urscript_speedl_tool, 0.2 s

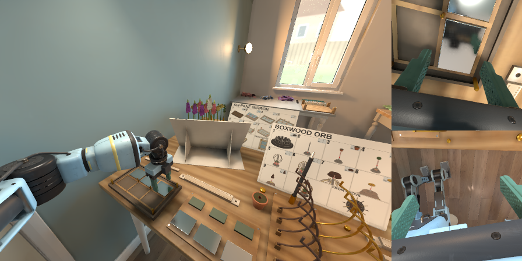R 341 139 -14, 0 100 0, 96 0 -29, 110. L -146 465 435, 0 100 0, 53 0 85, 67. Base. Head 17 26. Camera 515, 0 44 90, 100 0 0

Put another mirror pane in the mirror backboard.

speedl(in_tool([0.000, 0.000, 0.000, 0.00, 0.00, 0.00]), a=5) # right
rq_move(0) # right
speedl(in_tool([-0.138, -0.064, -0.094, 0.00, 0.00, 0.04]), a=5) # left
rq_move(100) # left
set_base([0.000, 0.000, 0.00])
set_head([0.00, 0.00])
